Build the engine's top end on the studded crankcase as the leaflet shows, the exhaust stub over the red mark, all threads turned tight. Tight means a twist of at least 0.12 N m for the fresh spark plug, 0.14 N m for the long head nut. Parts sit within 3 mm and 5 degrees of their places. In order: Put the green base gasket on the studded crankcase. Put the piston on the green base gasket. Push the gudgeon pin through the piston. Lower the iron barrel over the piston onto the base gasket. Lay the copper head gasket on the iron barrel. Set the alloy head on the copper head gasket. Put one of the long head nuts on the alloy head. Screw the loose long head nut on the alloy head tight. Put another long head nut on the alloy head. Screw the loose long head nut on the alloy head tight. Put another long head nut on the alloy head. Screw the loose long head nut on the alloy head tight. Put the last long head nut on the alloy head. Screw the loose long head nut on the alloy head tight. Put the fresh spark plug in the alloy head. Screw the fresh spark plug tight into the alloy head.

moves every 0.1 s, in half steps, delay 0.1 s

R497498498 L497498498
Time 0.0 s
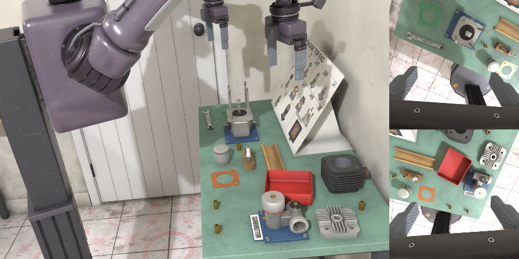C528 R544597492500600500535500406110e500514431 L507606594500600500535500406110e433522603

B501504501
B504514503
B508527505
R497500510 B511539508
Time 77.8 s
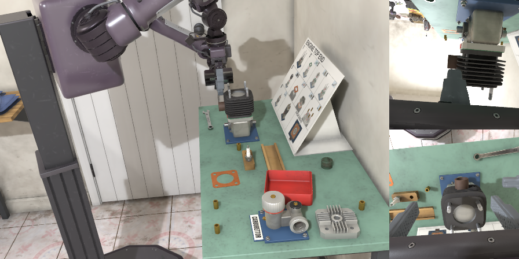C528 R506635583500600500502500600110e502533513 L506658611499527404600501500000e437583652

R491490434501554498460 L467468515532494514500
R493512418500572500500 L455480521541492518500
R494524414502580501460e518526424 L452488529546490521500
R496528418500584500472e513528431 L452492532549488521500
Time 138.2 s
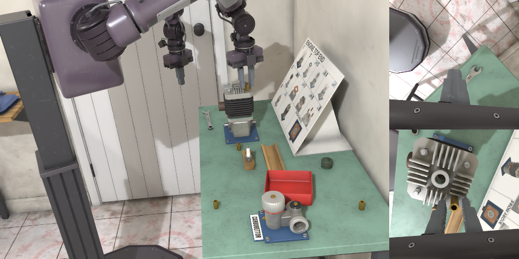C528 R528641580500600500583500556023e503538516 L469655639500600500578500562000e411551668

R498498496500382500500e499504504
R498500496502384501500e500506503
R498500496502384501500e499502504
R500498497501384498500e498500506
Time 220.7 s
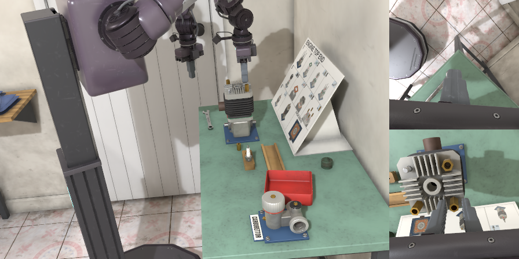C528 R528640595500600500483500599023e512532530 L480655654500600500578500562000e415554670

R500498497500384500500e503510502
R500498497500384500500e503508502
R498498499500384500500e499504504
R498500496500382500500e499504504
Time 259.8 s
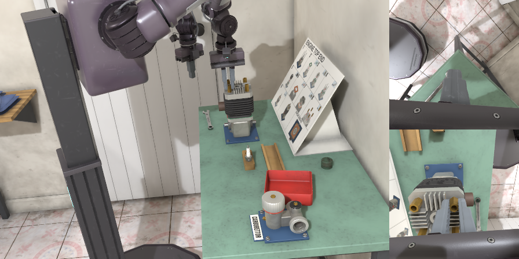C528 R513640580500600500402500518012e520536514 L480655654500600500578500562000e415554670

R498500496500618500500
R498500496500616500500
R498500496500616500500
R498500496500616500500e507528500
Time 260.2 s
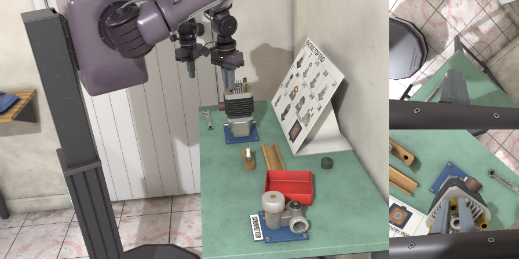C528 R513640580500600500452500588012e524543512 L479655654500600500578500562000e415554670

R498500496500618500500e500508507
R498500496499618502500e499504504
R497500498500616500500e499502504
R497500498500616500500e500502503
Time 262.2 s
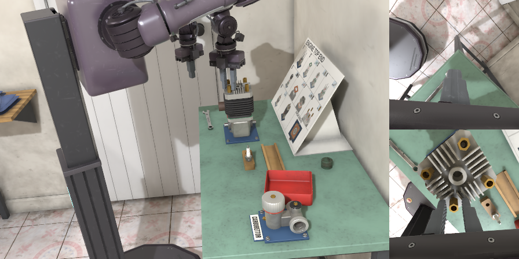C528 R513641580500600500587500450023e524545512 L480655654500600500578500562000e415554670

R498498496500442500500e495484504
R500498497502416501500
R500498497502394501500e489472509
R498498499500384500500
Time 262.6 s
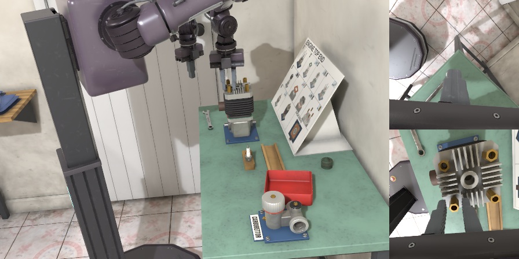C528 R513641580499600500600501509023e522540513 L479655654500600500578500562000e415554670

R497498498501384498500
R498500496501384498500e485470514
R500498497500384500500
R500498497500382500500
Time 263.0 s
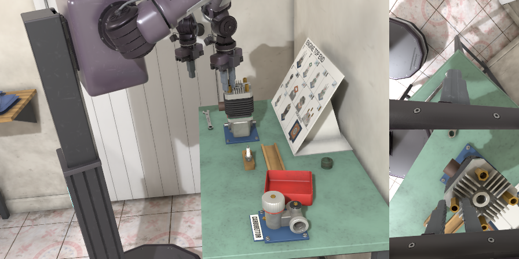C528 R513641580500600500556500583023e519533515 L480655654500600500578500562000e415554670

R498500496500382500500e480472517
R500498497500384500500
R500498497500384500500e475468517
R498498496502384501500
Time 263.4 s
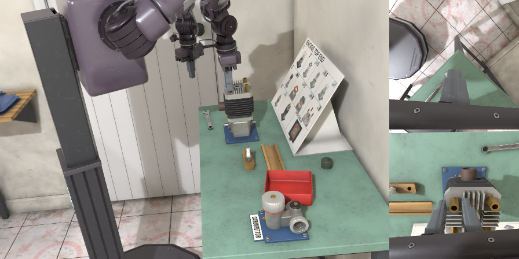C528 R513641580500600499471500596023e514526518 L479655654500600500578500562000e415554670

R500498497502384501500e487484511
R500498497500382500500e495496506
R500500497501382498500e495498506
R498500499502384501500e498500503
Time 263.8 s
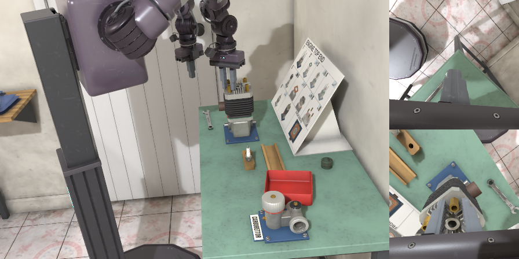C528 R513641580500600500407500537023e512523520 L479655654500600500578500562000e415554670

R498498499500384500500e499500504
R498498496500384500500e500502503
R498498496500382500500e504506501
R500500497500382500500e500504503
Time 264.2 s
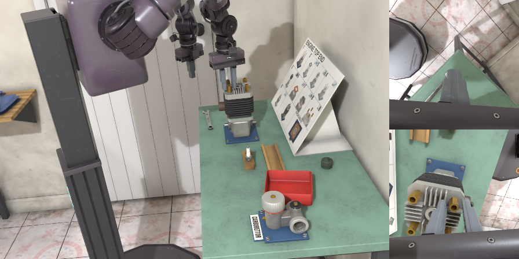C528 R513641580500600500413500452023e512523520 L479655654500600500578500562000e415554670

R500500497500386500500e499500504
R500498497500396500500e502504501
R498498496502410501500
R498498496502434501500
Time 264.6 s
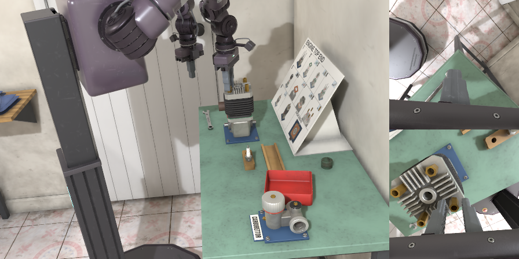C528 R513641580500600500473500404023e511523520 L479655654500600500578500562000e415554670

R500498497500456500500
R498500499500478500500
hold
hold
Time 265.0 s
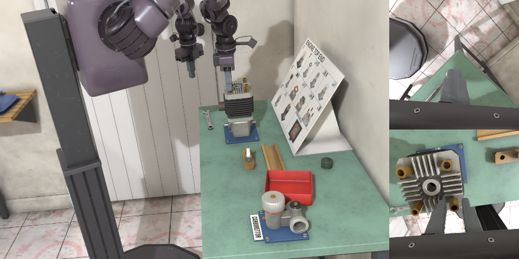C528 R513641580500600500493500400023e510522521 L479655654500600500578500562000e415554670

hold
hold
R498498496
R496498495
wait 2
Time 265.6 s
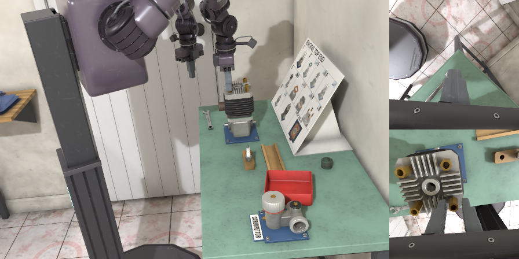C528 R513641580499600500493500400023e510522521 L479655654500600500578500562000e415554670

hold
R500500497500502500477
R500500497500504500500
R500498497500508500500
R498498499501516498500
R497498498500534500500
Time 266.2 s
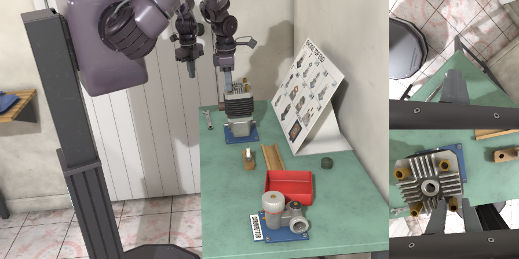C528 R513641580500600500488500401022e511522520 L479655654500600500578500562000e415554670

R498500496500556500500
R498500496500584500500
R498500496500606500500
R498500496500616500500
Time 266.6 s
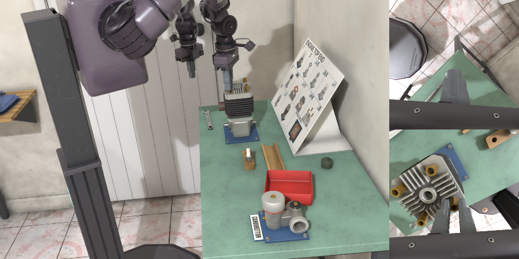C528 R513641580500600500440500420012e515527518 L479655654500600500578500562000e415554670

R498500496500618500500
R498500496500616500500
R496500495500616500500e518530493
R496500495500616500500
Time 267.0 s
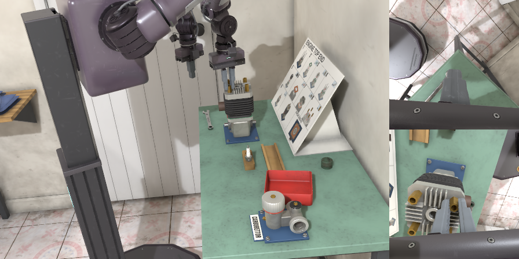C528 R513641580500600500400500496012e519534515 L480655654500600500578500562000e415554670

R496500495500616500500
R496500495500618500500
R496500495500618500500e511530495
R496500495500616500500
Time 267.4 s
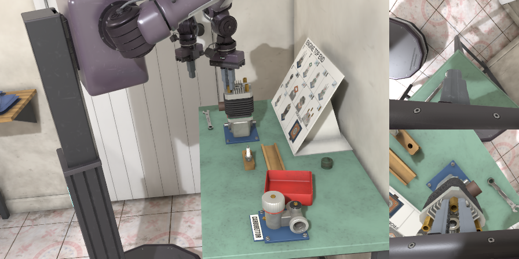C528 R513641580500600500434500575012e523541513 L480655654500600500578500562000e415554670

R496500495500616500500
R496500495502616501500e503516502
R496500495502616501500e500504503
R495500496500618500500e499500504
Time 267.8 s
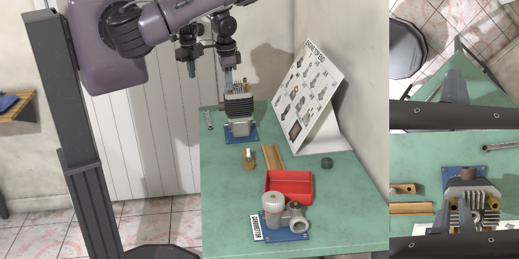C528 R513641580500600500517500599012e524544512 L480655654500600500578500562000e415554670

R495500496499618502500e500504503
R495500496499616502500e499500504
R495500496500616500500e500504503
R497500498500616500500e499500504
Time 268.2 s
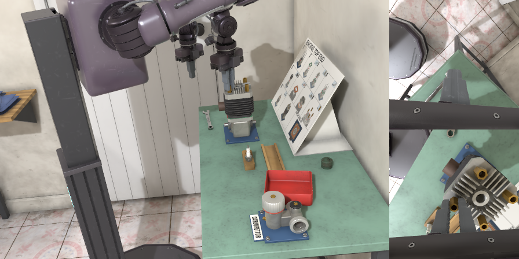C528 R513641580500600500587500549012e524545512 L480655654500600500578500562000e415554670

R497500498500614500500e500502503
R497500498500604500500e500504503
R497500498502590501500e498498503
R498498496502566501500
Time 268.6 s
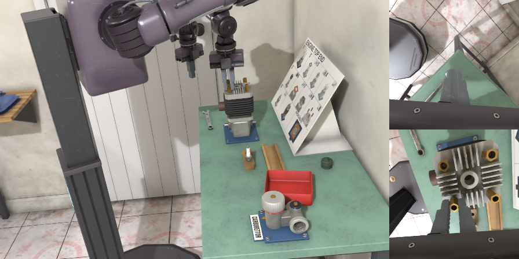C528 R513641580500600500595500469012e524544512 L479655654500600500578500562000e415554670

R498498496500544500500
R498498496500522500500
hold
hold
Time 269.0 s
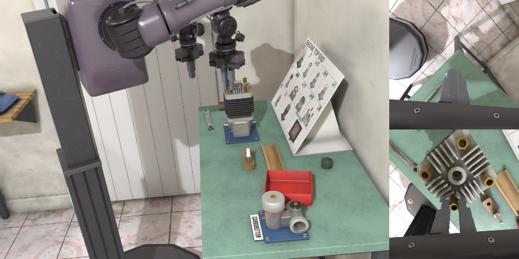C528 R513641580500600500583500444012e524545512 L479655654500600500578500562000e415554670

R498498496500498500511
R498498496500496500500
R498498496500492500500
R498498496500484500500
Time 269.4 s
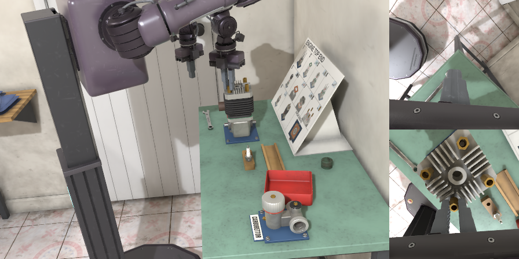C528 R513641580500600500585500447015e524545512 L479655654500600500578500562000e415554670

R498498496500466500500
R498500499500442500500e494482508
R498500499500416500500
R500498497500394500500
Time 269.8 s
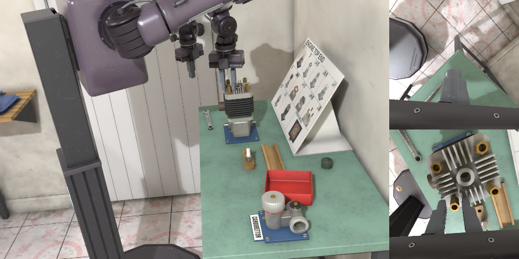C528 R513641580500600500600500497023e523542513 L479655654500600500578500562000e415554670

R500498497500384500500e487470511
R500498497502384501500
R498498499502384501500e483468513
R500498497500384500500
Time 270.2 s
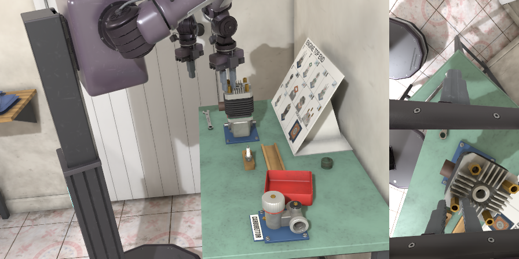C528 R513641580499600500573501568023e520535514 L479655654500600500578500562000e415554670

R500498497501384498500
R498498496501382498500e481470516
R498500496500382500500
R498498499500384500500e476470520
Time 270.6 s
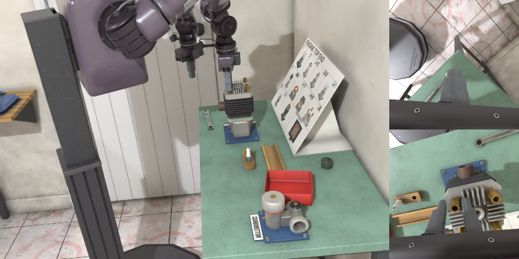C528 R513641580500600500492500600023e516528518 L480655654500600500578500562000e415554670

R500498497502384501500
R500498497500384500500e487486511
R500500497500384500500e495496506
R498500496502382501500e496498505
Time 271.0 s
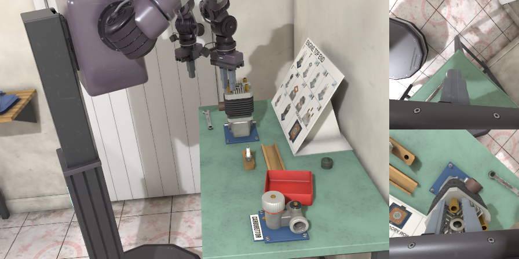C528 R513641580500600499418500557023e512524520 L479655654500600500578500562000e415554670

R498498496502384501500e502502501
R500498497501384498500e503506502
R500498497501382498500e499502504
R497498498500382500500e499502504
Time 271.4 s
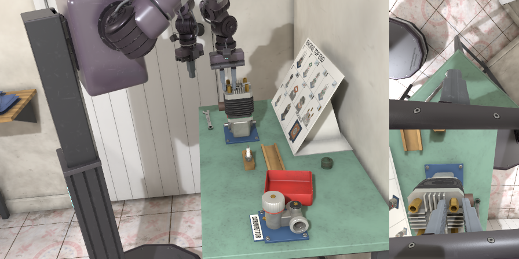C528 R513641580500600500408500461023e512523520 L480655654500600500578500562000e415554670

R498498496500384500500e500506503
R500500497500386500500e499502504
R500498497500396500500e499502504
R500498497500410500500
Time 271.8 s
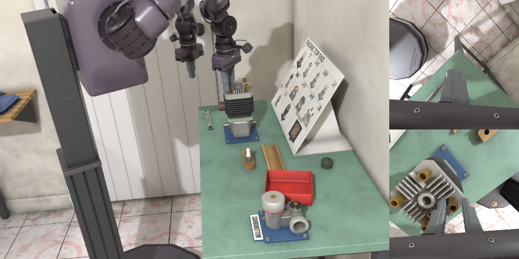C528 R513641580500600500458500409023e512523520 L479655654500600500578500562000e415554670

R498500496500434500500
R500498497500456500500
R498498499500478500500
hold
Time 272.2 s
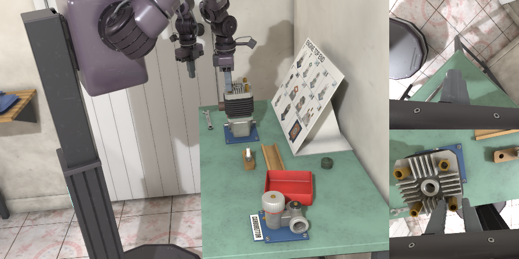C528 R513641580500600500493500400023e510521521 L479655654500600500578500562000e415554670

hold
R499500494500502500477
R498500496500504500500
R500498497500510500500
R500498497500516500500
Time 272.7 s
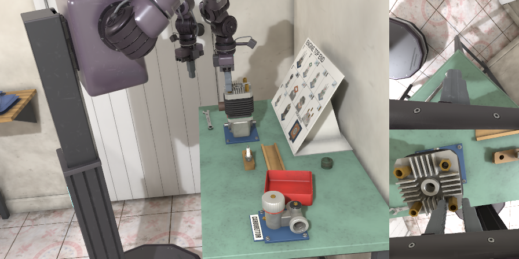C528 R513641580500600500489500401023e510522521 L479655654500600500578500562000e415554670

R498500496500534500500
R498500496500558500500
R498500496500584500500
R498500496500606500500
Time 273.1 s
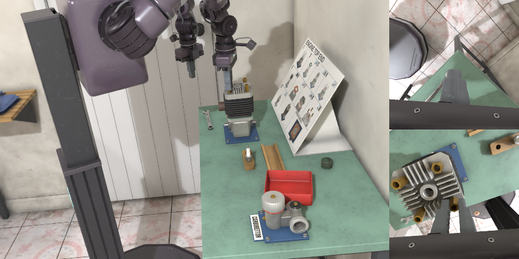C528 R513641580500600500458500409012e513525519 L479655654500600500578500562000e415554670

R498500496500616500500
R498500496500616500500
R498500496500616500500
R496500495500618500500
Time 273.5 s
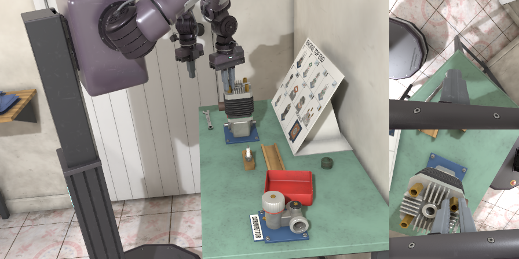C528 R513641580500600500404500474012e519533515 L480655654500600500578500562000e415554670

R496500495500618500500e515530493
R496500495500616500500
R496500495500616500500
R496500495500616500500
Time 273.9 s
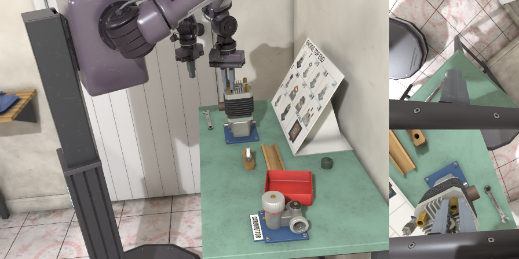C528 R513641580500600500419500559012e522539513 L480655654500600500578500562000e415554670

R496500495500618500500
R496500495500618500500e508530499
R496500495500616500500e502508501
R496500495500616500500e500504503
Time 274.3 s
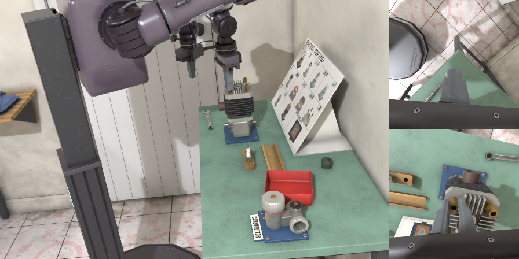C528 R513641580500600500495500600012e524544512 L480655654500600500578500562000e415554670

R496500495500616500500e499500504
R495500496500616500500e500502503
R495500496500616500500e499500504
R495500496500616500500e500504503
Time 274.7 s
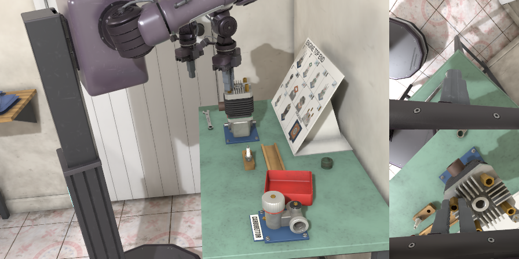C528 R513641580500600500574500567012e524544512 L480655654500600500578500562000e415554670

R497500498500616500500e499500504
R497500498500616500500e500502503
R498500496502604501500e499504504
R498500496502590501500e498498503
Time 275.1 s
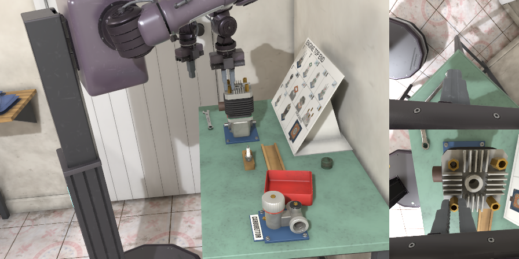C528 R513641580500600500599500486012e524545512 L479655654500600500578500562000e415554670

R498500496500566500500
R498500496500544500500
R498500496500522500500
hold
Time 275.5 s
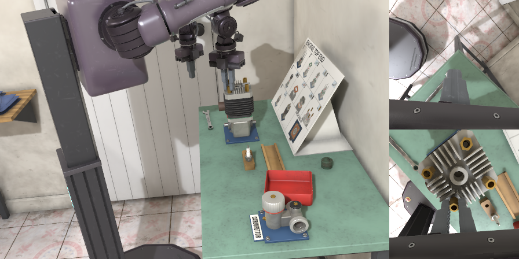C528 R513641580500600500583500445012e524545512 L479655654500600500578500562000e415554670

hold
R498500496500498500511
R498500496500496500500
R498500496500492500500
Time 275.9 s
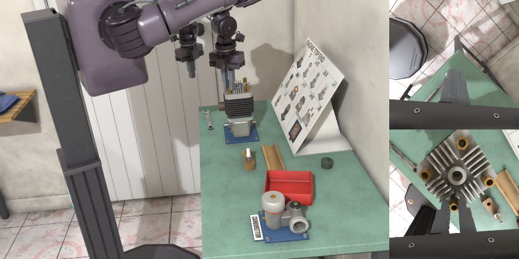C528 R513641580500600500584500445015e524545512 L479655654500600500578500562000e415554670

R498500496500484500500
R498498499500466500500
R498498499500442500500e494482508
R498498499502414501500
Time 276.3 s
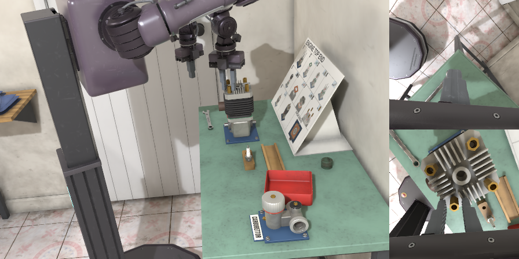C528 R513641580500600500595500469023e523543512 L480655654500600500578500562000e415554670

R500498497500394500500e490470507
R500498497500386500500
R498498499500384500500
R498498499500384500500e485466511
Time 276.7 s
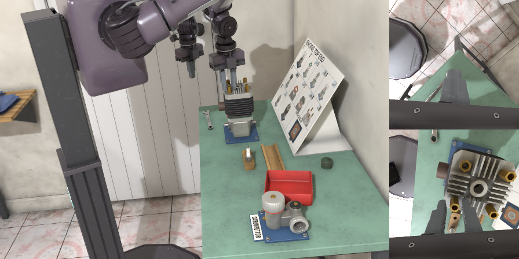C528 R513641580500600500586501551023e521537514 L479655654500600500578500562000e415554670

R498498496503384500500
R498498496501382498500
R498498496500382500500e480470517
R500498497500384500500
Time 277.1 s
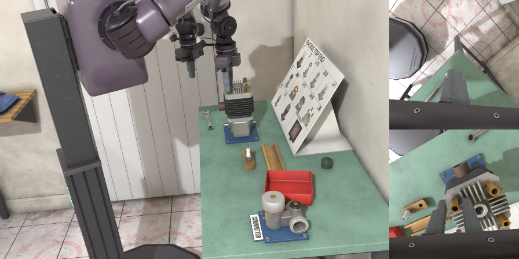C528 R513641580500600500515500599023e517530517 L479655654500600500578500562000e415554670

R500498497500384500500e476470520
R500500497500384500500
R500498497500384500500e486486512
R500498497502382501500e496496505
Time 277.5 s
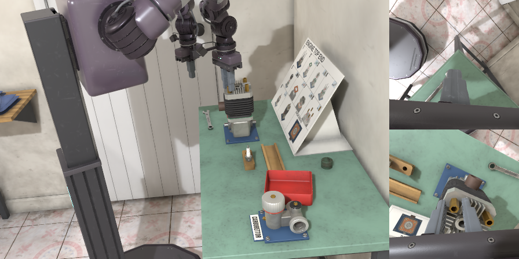C528 R513641580500600499433501574023e512524520 L479655654500600500578500562000e415554670

R500500497502382501500e498498503
R500500497500384500500e500502503
R498498496500384500500e502506501
R497498498500384500500e500502503
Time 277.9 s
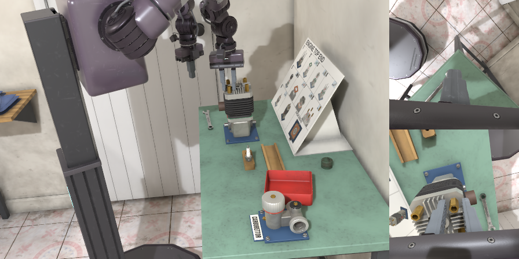C528 R513641580500600500400500494023e512524520 L480655654500600500578500562000e415554670

R497498498500382500500e499500504
R500498497502382501500e502504501
R500500497502386501500e499502502
R500500497500396500500e500502503
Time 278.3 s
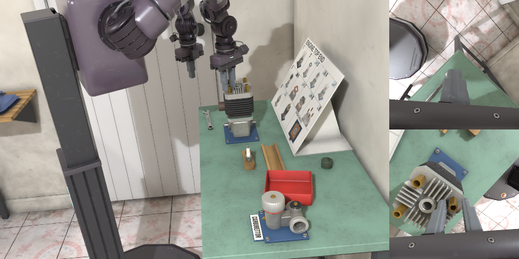C528 R513641580499600500441500419023e512524520 L479655654500600500578500562000e415554670

R500498497501410498500
R500498497500434500500
R498498496500456500500
R497500498500478500500
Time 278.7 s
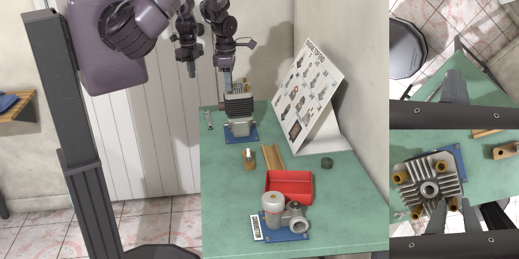C528 R513641580500600500490500401023e510522521 L479655654500600500578500562000e415554670

R500500497
hold
hold
R498498496500500500477
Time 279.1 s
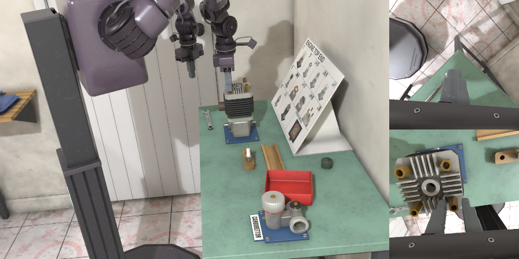C528 R513641580500600500493500400023e510522521 L480655654500600500578500562000e415554670

hold
hold
hold
hold
hold
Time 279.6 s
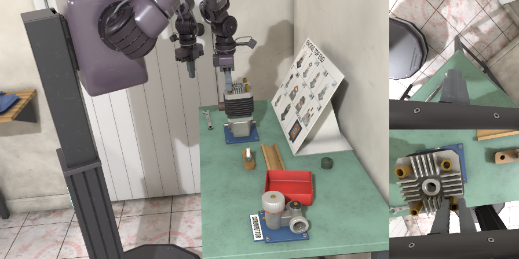C528 R513641580500600500493500400012e510522521 L479655654500600500578500562000e415554670

R498500496500504500500
R498500496500526500500
R498500496500554500500
R498500496500582500500
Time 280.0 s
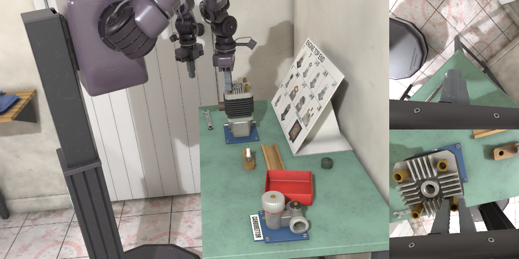C528 R513641580500600500473500404012e512523520 L479655654500600500578500562000e415554670

R499500494500602500500
R499500494500610500500
R499500494500612500500
R499500494500612500500
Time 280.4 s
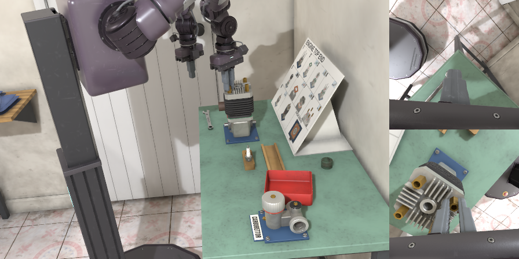C528 R513641580500600500412500453012e517530517 L479655654500600500578500562000e415554670

R498500493500612500500
R498500493500612500500e515530493
R498500493500612500500
R496500495500612500500
